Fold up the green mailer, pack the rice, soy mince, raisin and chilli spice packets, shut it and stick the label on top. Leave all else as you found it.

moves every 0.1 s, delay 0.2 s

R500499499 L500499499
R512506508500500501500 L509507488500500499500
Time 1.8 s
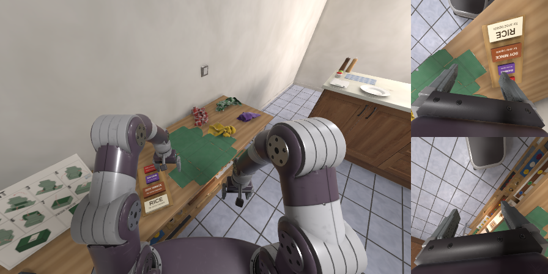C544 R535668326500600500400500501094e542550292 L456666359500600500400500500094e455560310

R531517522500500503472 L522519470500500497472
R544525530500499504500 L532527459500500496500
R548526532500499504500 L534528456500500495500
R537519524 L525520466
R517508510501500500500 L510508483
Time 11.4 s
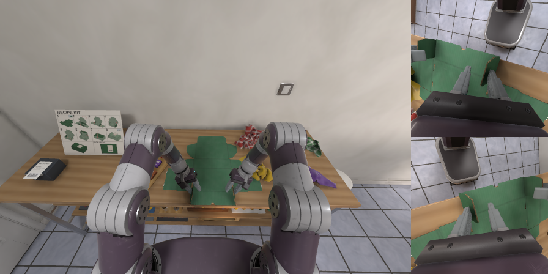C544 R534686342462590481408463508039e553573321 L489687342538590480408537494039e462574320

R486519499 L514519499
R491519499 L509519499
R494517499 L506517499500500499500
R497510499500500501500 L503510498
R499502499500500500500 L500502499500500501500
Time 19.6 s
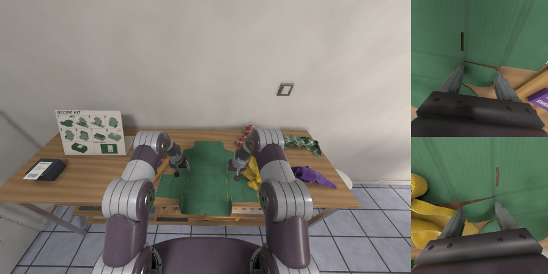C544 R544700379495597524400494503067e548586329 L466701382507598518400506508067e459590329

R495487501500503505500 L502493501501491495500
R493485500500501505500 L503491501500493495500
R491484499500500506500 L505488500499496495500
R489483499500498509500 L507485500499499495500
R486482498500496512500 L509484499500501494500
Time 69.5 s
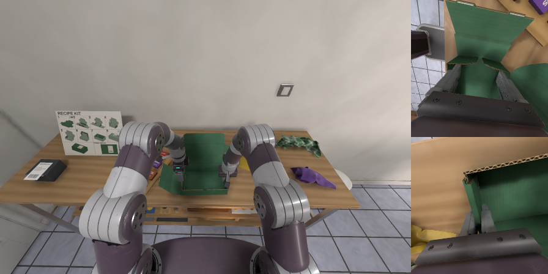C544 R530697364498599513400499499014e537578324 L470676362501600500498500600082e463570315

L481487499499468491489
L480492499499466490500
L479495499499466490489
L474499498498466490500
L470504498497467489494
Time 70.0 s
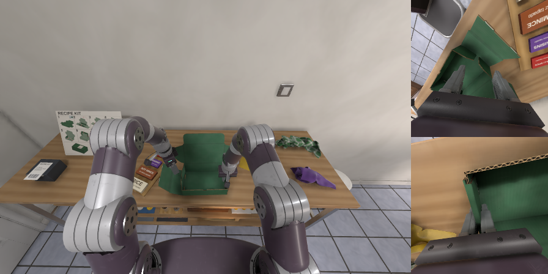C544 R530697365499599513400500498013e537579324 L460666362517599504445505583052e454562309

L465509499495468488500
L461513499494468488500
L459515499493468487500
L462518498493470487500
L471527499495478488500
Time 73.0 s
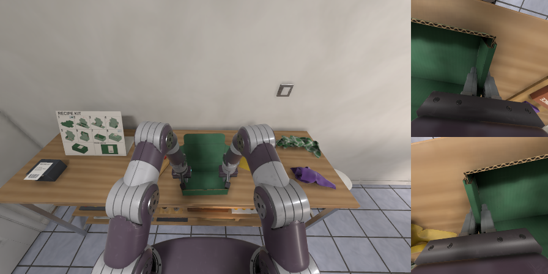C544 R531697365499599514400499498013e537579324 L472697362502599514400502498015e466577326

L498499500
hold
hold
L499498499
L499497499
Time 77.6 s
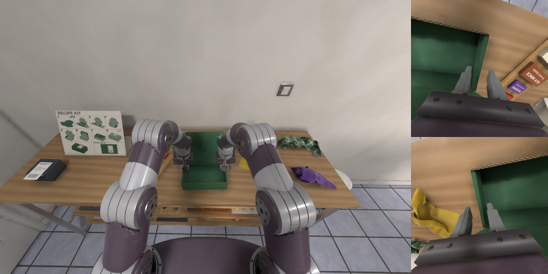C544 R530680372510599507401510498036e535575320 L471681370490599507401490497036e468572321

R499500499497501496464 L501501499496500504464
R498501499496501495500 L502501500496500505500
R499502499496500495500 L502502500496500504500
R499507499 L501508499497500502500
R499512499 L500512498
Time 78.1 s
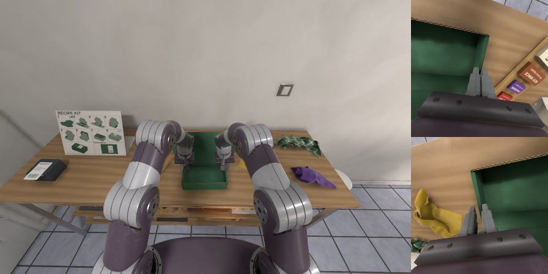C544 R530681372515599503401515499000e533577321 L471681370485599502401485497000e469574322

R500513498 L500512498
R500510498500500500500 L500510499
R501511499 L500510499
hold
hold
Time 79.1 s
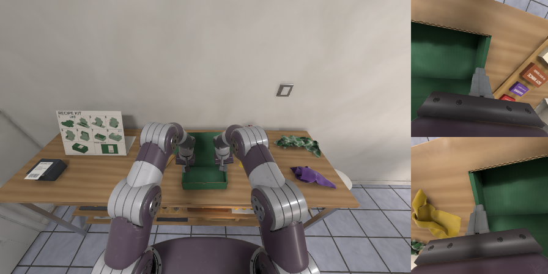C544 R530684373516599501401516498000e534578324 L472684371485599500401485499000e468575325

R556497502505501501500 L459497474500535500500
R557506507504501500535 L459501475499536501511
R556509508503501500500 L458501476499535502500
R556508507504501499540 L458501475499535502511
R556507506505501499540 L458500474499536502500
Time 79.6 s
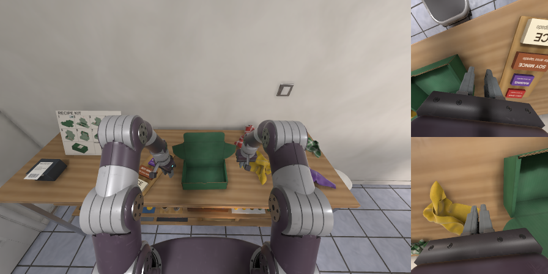C544 R553677375499599514400499498008e553571319 L453678360502600506413499550025e451564316

R553507505504501499529 L457500473499536502510
R533505503503501499500 L457500474499535502500
R512502501 L458500475499535502511
L457501475499536502500
L456501474499536503521
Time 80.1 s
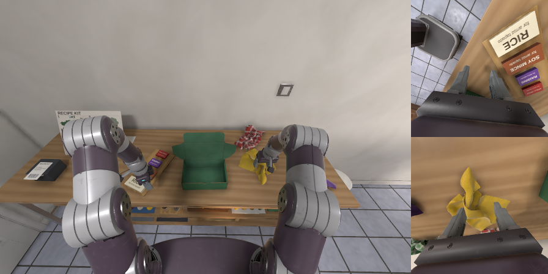C544 R581681378499598520400499500064e568576320 L430679347503600503463498593046e437562309

L457501474499536503500
L461500476499533502500
L476500485499520502500
L491499494499507501500
hold
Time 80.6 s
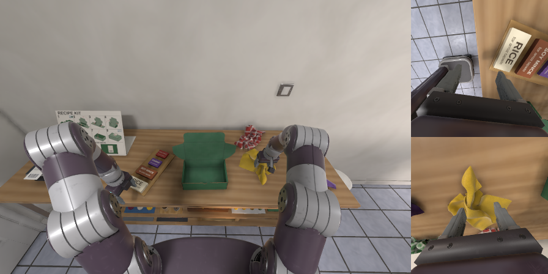C544 R583681378500598521400500500064e568576320 L406679332501600501534499594078e425562303

L500499500500500501500
hold
hold
B501500500
B509500500
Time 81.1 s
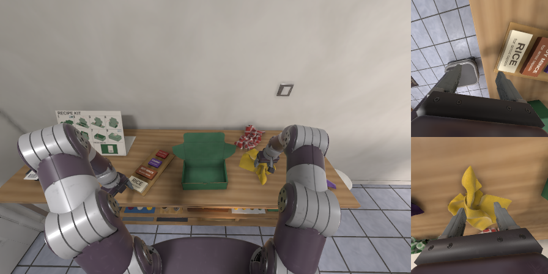C544 R583681378500598521400500500064e568576320 L403679331500600500540500592078e424562302

B523500499
B536500498
R500503505 B544500498
B544499498
B537499498
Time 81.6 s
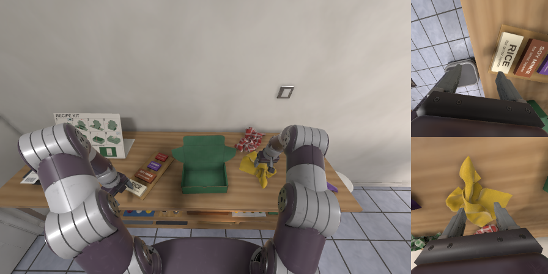C543 R583681380500598522400500500064e568576322 L403679332500600501540499592078e424562305

B523500498
hold
hold
hold
hold
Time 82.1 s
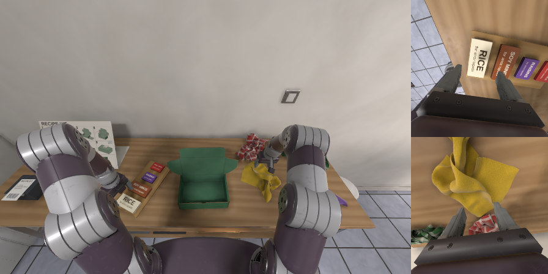C544 R583682377500598521400500500064e568575317 L403680329500600499540501592078e424562299

hold
hold
hold
hold
hold
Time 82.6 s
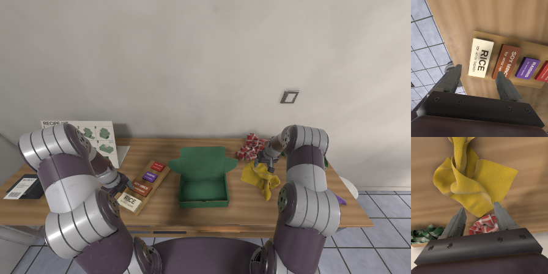C544 R583682378500598521400500500064e568576319 L403680331500600500540500592078e424562302

hold
hold
hold
hold
hold
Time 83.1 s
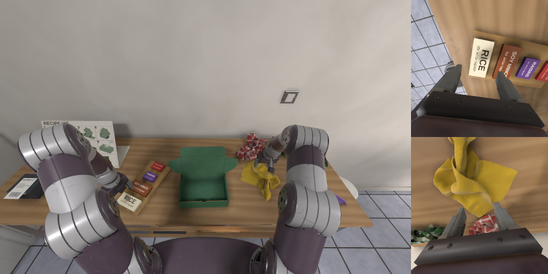C544 R583681378500598521400500500064e568576320 L403679331500600500540500592078e424562302

R498507496499487498500
R497516493498475495500
R497520493498470494500
R496520493498472495497
R497521494498481497500
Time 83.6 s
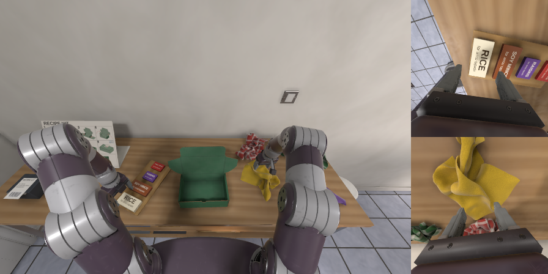C544 R582685377500598520402503482064e568578321 L403679331500600500540500592078e424562302

R499522497499492498500
R500522499500498499500
R500519499
R500511498501500500500
R500503498501500500496
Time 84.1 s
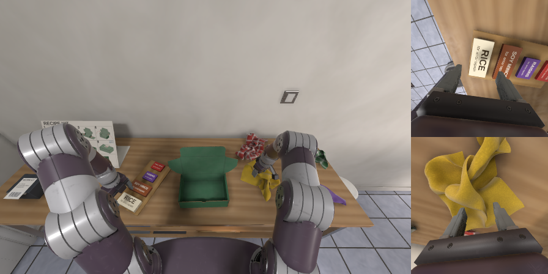C544 R581696375500599517412508454061e569586325 L403679331500600500540500592078e424562302

hold
R500499499500500500496
hold
R500499500500500500496
hold
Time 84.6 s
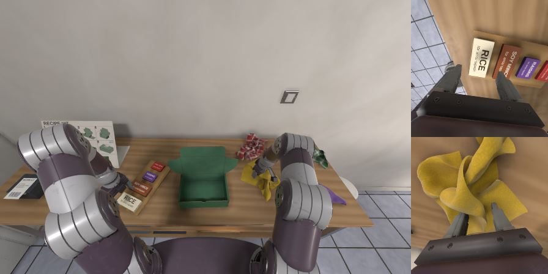C544 R581700375500598517412508454053e569588325 L403679331500600500540500592078e424562302

R500499499500500500496
hold
R501499499500500500496
hold
R500499499500500500496
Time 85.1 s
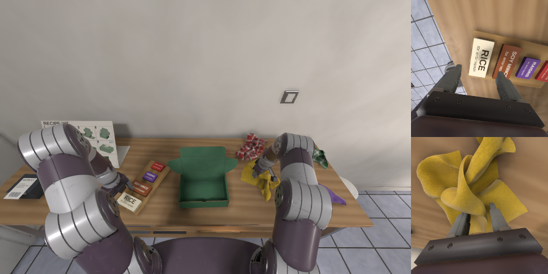C544 R581700375500599517412508453045e569588325 L403679331500600500540500592078e424562302

hold
R500499499501500500496
hold
R500499499500500500496
hold
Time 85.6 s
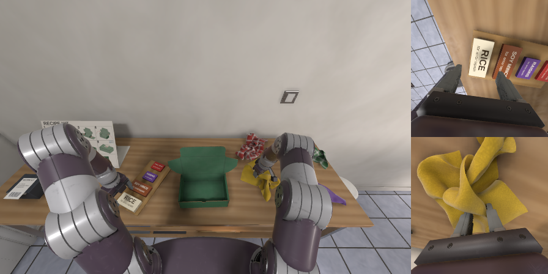C544 R581700375500599517412508453033e569588325 L403679331500600500540500592078e424562302

R500500499500500500496
hold
R501499499500500500496
hold
R500499499500500500496
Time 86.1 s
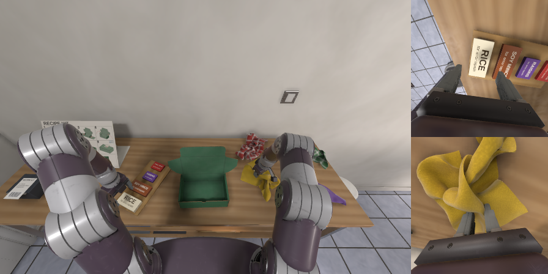C544 R581700375500598517412508454025e569588325 L403679331500600500540500592078e424562302

hold
R500499499500500500496
hold
R500499499500500501497
hold
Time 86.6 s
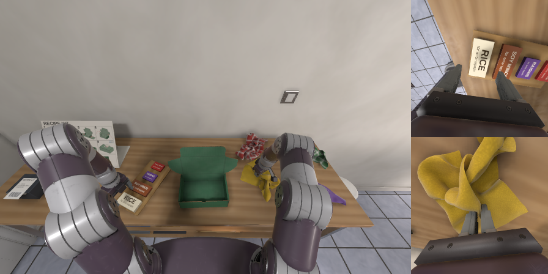C544 R581700375500599517412508453013e569588325 L403679331500600500540500592078e424562302

R500499499500500500497
hold
R500499499501501500500
R500499494501505501500
R499499490500509502497
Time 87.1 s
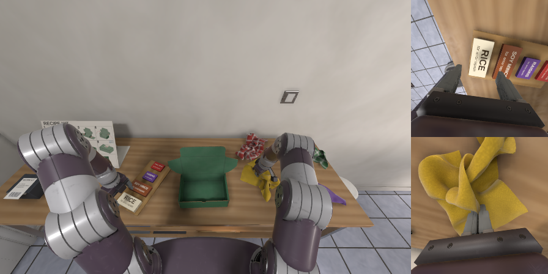C544 R581700375500599517412508453006e569588325 L403679331500600500540500592078e424562302

R499498488500511502500
R499498487500512502500
R498499487500511502500
R499498489500510502500
R500499492499507501500
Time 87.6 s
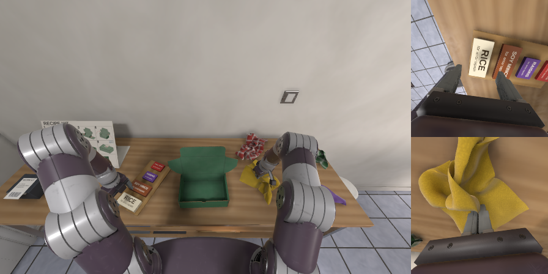C544 R580700371500598518405506468006e569586324 L403679331500600500540500592078e424562302

R500499497500503500530
R500500499500500500500
hold
R500499499
R500496499
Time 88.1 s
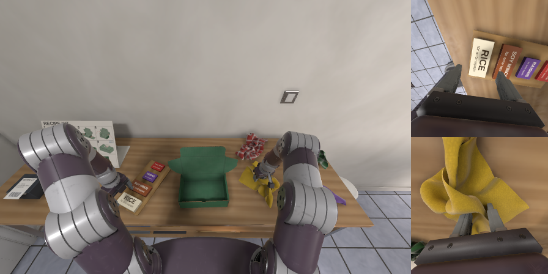C544 R580700368500598517403504478036e569584323 L403679331500600500540500592078e424562302

R500480498
R499463495499501500500
R496455489498503501500
R492454483497505501497
R486456473496508501500
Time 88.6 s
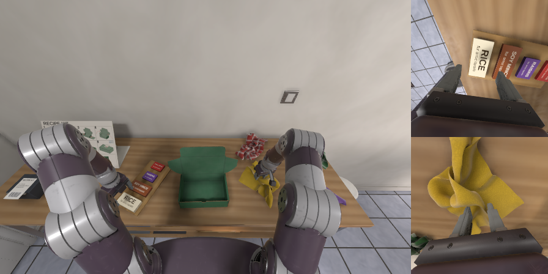C544 R580694367500598517403504478036e568578319 L403679331500600500540500592078e424562302

R480459464495510501496
R477461459494511502500
R478464460494511502496
R486478475496507501500
R495492491497503501496
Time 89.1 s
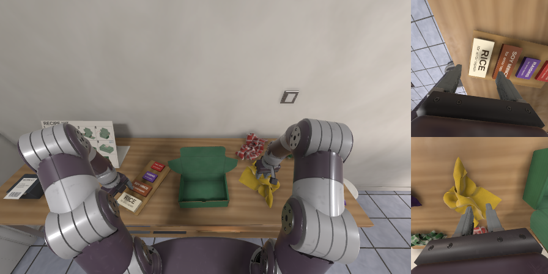C544 R571669352501599511400501494030e560558303 L403680331500600500540500592078e424562302

hold
hold
R501500498500500500500
hold
R500499498
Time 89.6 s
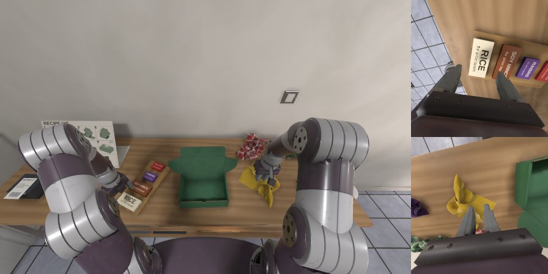C544 R567663346500600507400500500022e558554298 L403680331500600500540500592078e424562302

hold
hold
hold
hold
L499520500
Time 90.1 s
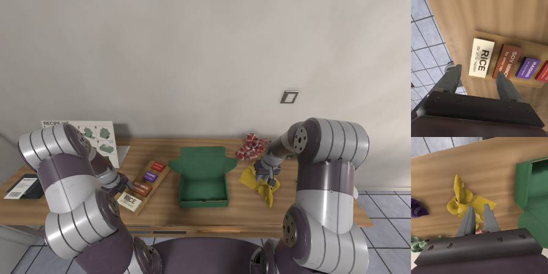C544 R568663346500600507400500500022e558554298 L403680331500600500540500592078e424562302

L498539501500500500492
L498541501
L499533501
L500524499
L501517498
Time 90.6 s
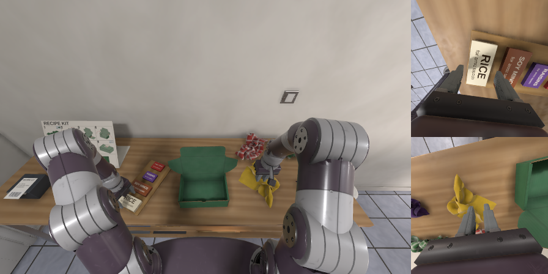C544 R568663346500600507400500500022e558554298 L403692332500600499540500592070e419572309

L501509498
L501503499501500500479
hold
hold
hold
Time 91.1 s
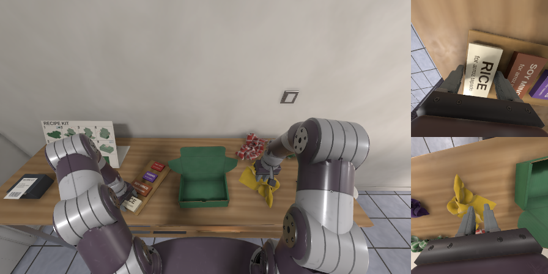C544 R568663345500600507400500500022e558554298 L403701332500600500540500592062e417578312

L501495500
L502472500500499501500
L505450500500496501490
L517451501499485500500
L528464503499474499500
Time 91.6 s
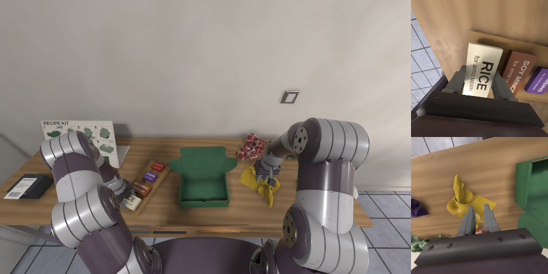C544 R568663345500600507400500500022e558554297 L403693332499600500539500592057e419574310

L534479505500469499500
L535489505500467499500
L536493504500467499500
L536493504500467499500
L536493504500467499500
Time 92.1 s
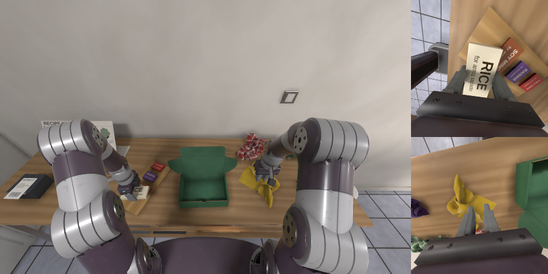C544 R567664346500600507400500500022e558554298 L419679335499600500489500599057e432561305

L536493504500467499500
L536494504500467500500
L536494504500466500500
L537493504500466499500
L536493505500467499500
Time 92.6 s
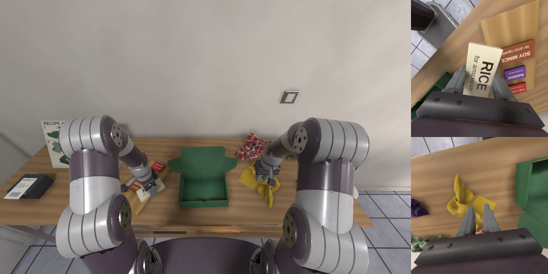C544 R567664346500600507400500500022e558554298 L438676338499600500433499574057e444558305

L536493504500467499500
L536493504501467499500
L536493504501467499500
L533494504500469499500
L521496502500480499500
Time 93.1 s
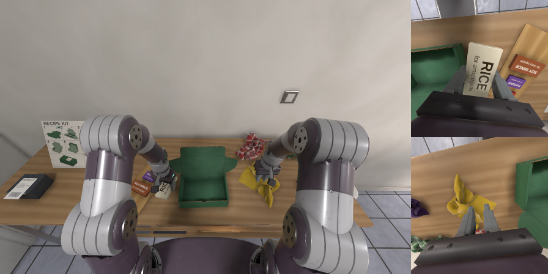C544 R567664345500600507400500500022e558554298 L457673340499600500402499521057e455556305

L508498501
hold
hold
hold
hold
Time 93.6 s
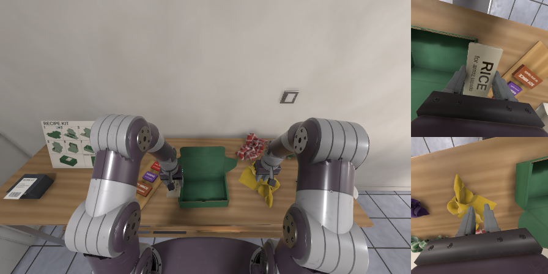C544 R567664345500600507400500500022e558554298 L464672342500600500400500497057e460556304

hold
L523501503
L546504507
L553511509
L547519509
L530531507
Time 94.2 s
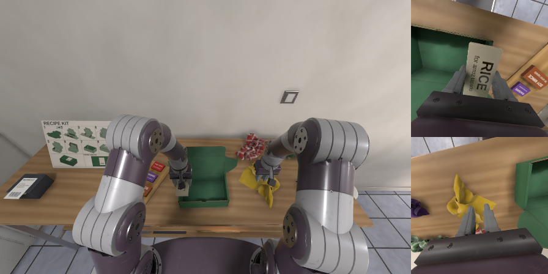C544 R568663346500600507400500500022e558554298 L474673343499600500400499497057e466558306

L513541504
L503544502
L500541501
L499534500
L499525499
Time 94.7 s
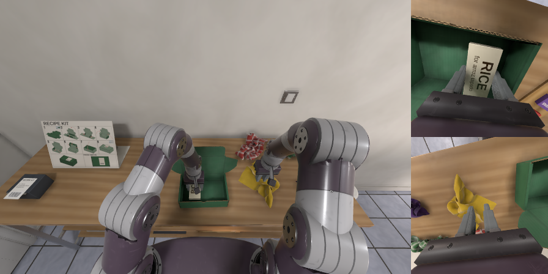C544 R567664345500600507400500500022e558554297 L488693347499600499400499497057e477572316

L499513499
L499503499500500500511
L499499499
hold
hold
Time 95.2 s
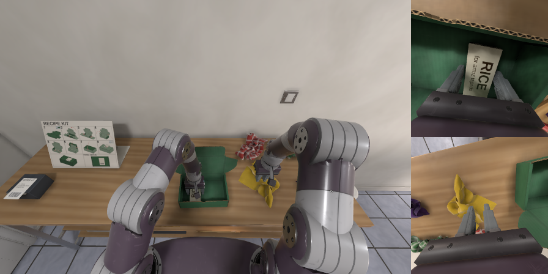C544 R567664345500600507400500500022e557554298 L488702347500600500400500497068e478581321

L499495499
L499473500
L499450500
L494440498500503500500
L487441497500509500500
L475451496499519500500
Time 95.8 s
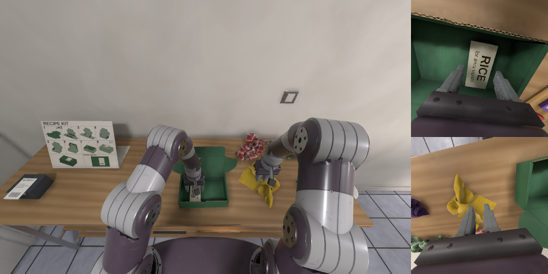C544 R567664345500600507400500500022e557554297 L488691347500600500400500497068e476573316

L463463496499527500500
L457471496499531500500
L456475495500533501503
L457479495500533501500
L457483496499532501500
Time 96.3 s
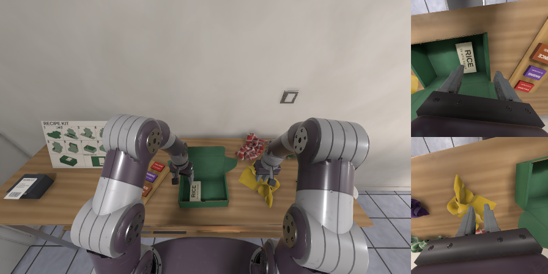C544 R567664346500600507400500500022e558554298 L473667346501600500406501534068e464556304

L456490498499532501500
L456497499500533501500
L456505501500533501500
L456512503500532501503
L457520505500532501500
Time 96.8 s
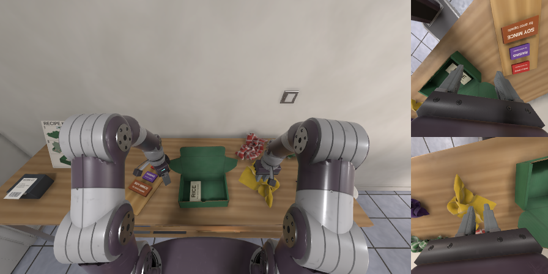C544 R567664346500600507400500500022e558554298 L450660345501600500443501582071e452551299

L457527505500533501500
L456532506501533501500
L456534507501532501504
L457535507501532501500
L460532506501530501500
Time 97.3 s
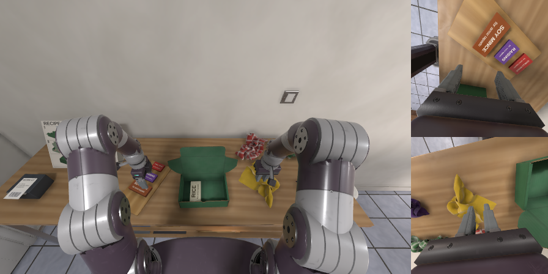C544 R567664346500600507400500500022e558554298 L427672348501600499501501600074e439560308

L475520504501519501500
L491507501
hold
hold
hold
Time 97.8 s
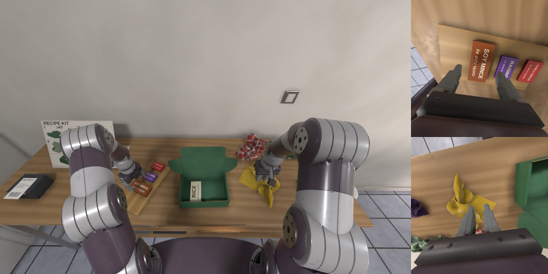C544 R568663345500600507400500500022e558554297 L411685351501600500540500591078e429572314

L500499499
hold
hold
hold
L501519499
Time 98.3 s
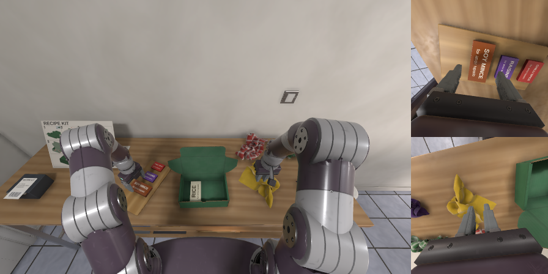C544 R568663345500600507400500500022e558554298 L411685351500600500540500592078e428572314

L501538500500500500492
L500537500
L500526499
L500513498
L501503499501500501479
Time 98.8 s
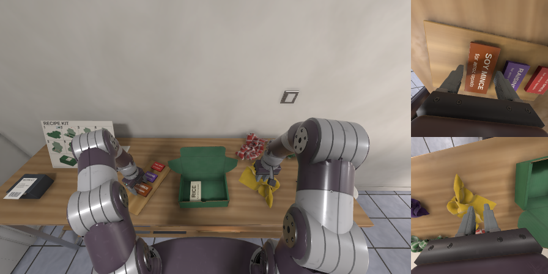C544 R568663345500600507400500500022e558554298 L411697351501600499540500592070e426580319

hold
hold
hold
L500495499
L501472499500499500490
